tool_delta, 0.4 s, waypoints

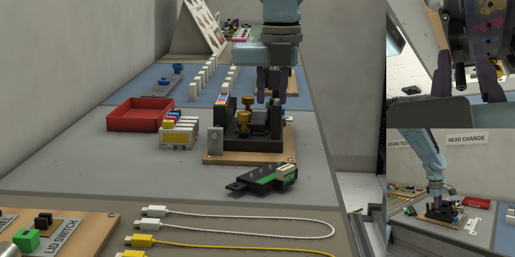R 142 205 924, 0 100 0, -99 0 14, 24. Base. Camera 1141, 0 27 96, 100 1 0

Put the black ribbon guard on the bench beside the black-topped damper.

R500502501500500500476 B500500500
